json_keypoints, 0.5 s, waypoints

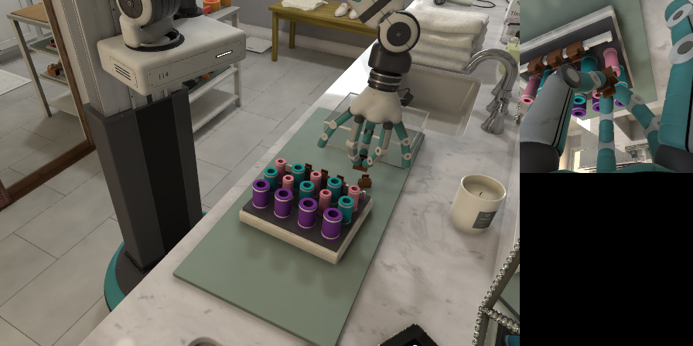R 619 125 166, 5 -24 -97, 49 -84 23, 15, tips 0 -15 146, 89 -29 145, 10 13 145, -9 12 146, -89 -29 145. Base. Camera 970 -501 672, -57 54 -62, 69 73 0
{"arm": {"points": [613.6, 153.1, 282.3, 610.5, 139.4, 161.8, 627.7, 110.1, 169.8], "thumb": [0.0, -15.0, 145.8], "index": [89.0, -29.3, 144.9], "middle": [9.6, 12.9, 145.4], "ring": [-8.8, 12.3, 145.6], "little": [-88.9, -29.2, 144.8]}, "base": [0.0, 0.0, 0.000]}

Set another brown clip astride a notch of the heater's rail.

{"arm": {"points": [603.9, 164.2, 232.9, 609.3, 141.6, 114.7, 614.2, 122.7, 120.3], "thumb": [0.0, -7.2, 141.7], "index": [89.1, -29.4, 144.8], "middle": [7.4, 8.1, 143.1], "ring": [-7.1, 7.6, 143.1], "little": [-89.0, -29.2, 144.7]}}
